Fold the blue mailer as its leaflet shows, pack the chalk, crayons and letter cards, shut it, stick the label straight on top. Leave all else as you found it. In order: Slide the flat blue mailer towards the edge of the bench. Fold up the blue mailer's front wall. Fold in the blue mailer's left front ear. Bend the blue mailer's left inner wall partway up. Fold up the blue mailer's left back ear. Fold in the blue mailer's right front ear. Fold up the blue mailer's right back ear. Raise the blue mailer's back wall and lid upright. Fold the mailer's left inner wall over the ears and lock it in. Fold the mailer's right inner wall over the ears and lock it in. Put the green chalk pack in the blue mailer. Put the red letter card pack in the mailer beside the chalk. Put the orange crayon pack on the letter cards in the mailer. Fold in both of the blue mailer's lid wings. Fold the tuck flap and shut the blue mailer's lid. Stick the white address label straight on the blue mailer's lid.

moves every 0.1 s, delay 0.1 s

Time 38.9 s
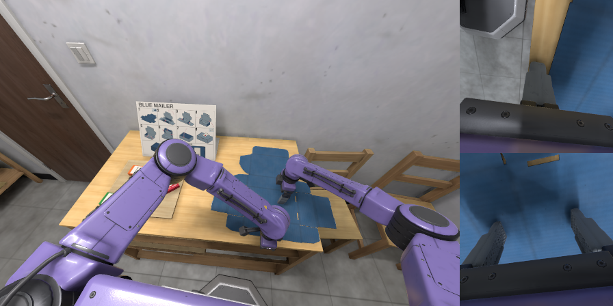C548 R559679348492600501485500401094e603595280 L532678295500600500515500599000e465576313 E509548

hold
L500501502
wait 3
R500510500 L500504503
L500508505
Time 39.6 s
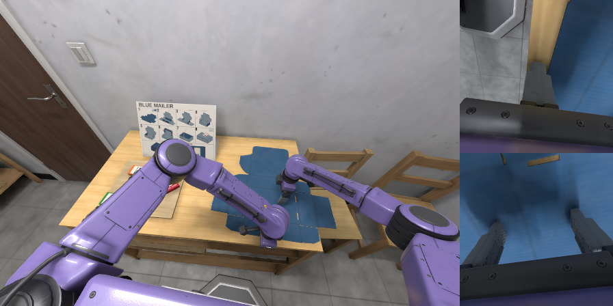C548 R559679348492600501485500401094e603595280 L532678295500600500515500599000e465576313 E509548

R500511500 L501508508
L502505511
L502501512
L502500510
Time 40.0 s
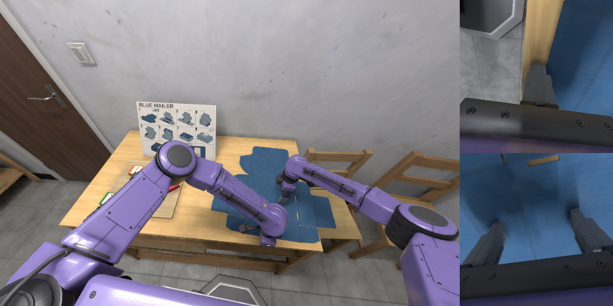C548 R559679349492600501485500401094e603596281 L532680298500600500515500599000e465577314 E509548

L502496508
L502490507
L502482509
R500511498 L503477511e493487503
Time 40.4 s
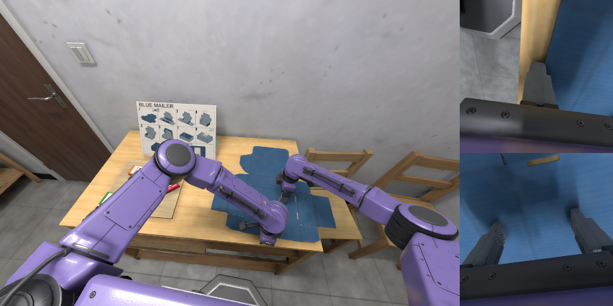C548 R559679349492600501485500401094e603595281 L532677298500600499515501599000e464575314 E509548

L504472517e491487504
L505471523
L506475531
L507483536
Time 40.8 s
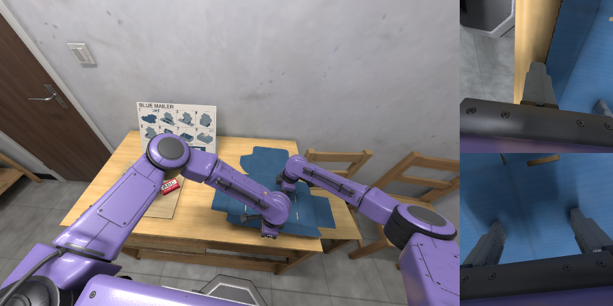C548 R559680349492600501485500401094e603596281 L533669303500600499515501599000e462573315 E509548

L507496539
L507509540
L506518539e504519499
L505518536e504522499
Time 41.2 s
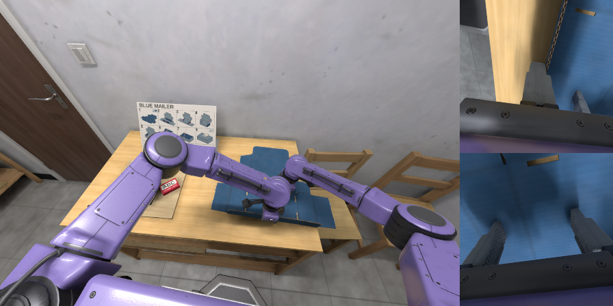C548 R559680349492600501485500401094e603596281 L535668316500600499515501599000e461573315 E509548

L504520532
L503523527
L502520518
L500511507
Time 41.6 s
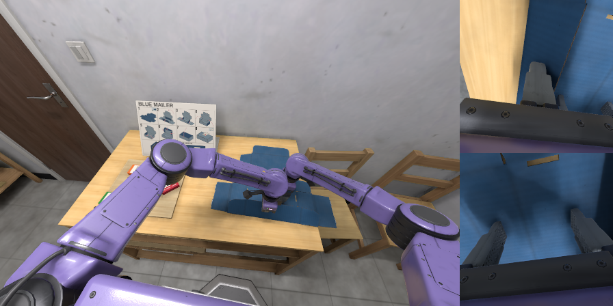C548 R559678349492600501485500401094e603595281 L536672325500600500515500599000e463578314 E509548

L495498496502500500500
L488488486504500500500
L476487476508500500500e482468506
L465491472513500499500e480465505
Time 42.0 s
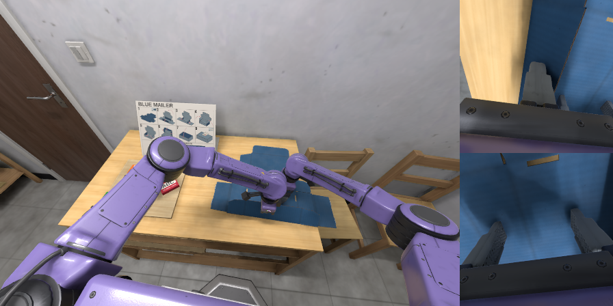C548 R558678349492600501485500401094e603595280 L533669320501600505515495599000e459572315 E509548

L455501474516500498500e479469504
L450510481517500498500e480477503
L448516492515500498500e479487503
L449518502513500498500e479495503
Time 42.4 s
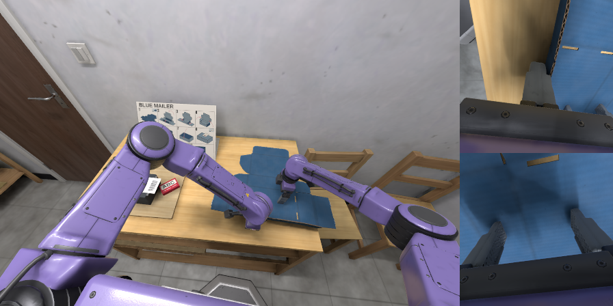C548 R559679349492600501485500401094e603596281 L516672312504597525515475596000e452564316 E509548

L456515513508500499500e477498503
L466511520e474500503
L479505530500500497500
L490501537498500494500
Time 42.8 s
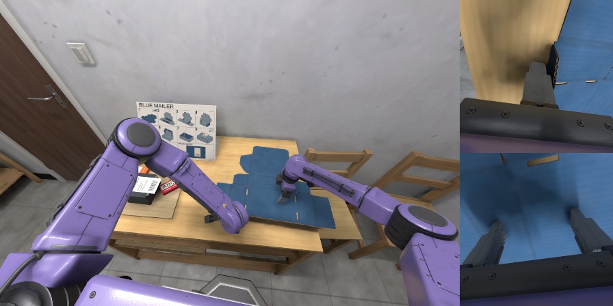C548 R559679349492600501485500401094e603596280 L502676318506595532514468594000e443564317 E509548

L504498537492500491500
L515497531486501491500
L526497525482502490500e489506500
L532497520481503490500e494515501
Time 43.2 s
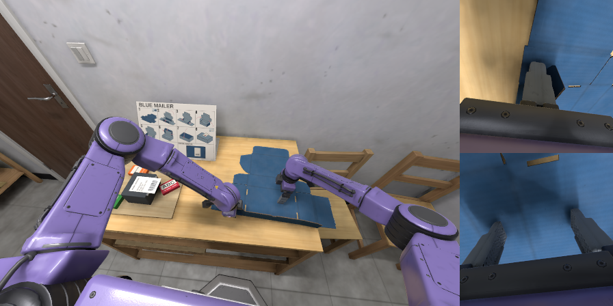C548 R559679349492600501485500401094e603595280 L505675329517597518512480597000e436564317 E509548

L536499513482503490500e498526502
L538501506484503491500
L538505494489502493500
L537507484493502496500
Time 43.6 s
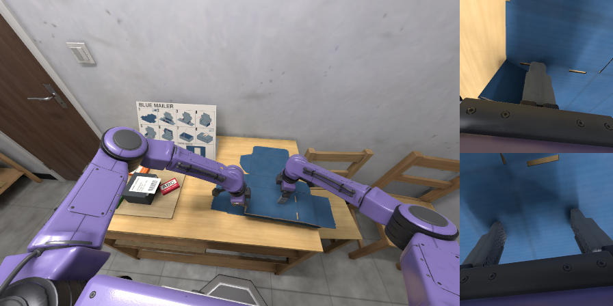C548 R559679349492600501485500401094e603596280 L518675332527596498514498599000e437573318 E509548

L531506476
L524504473
L514502481
L505501492500499500500
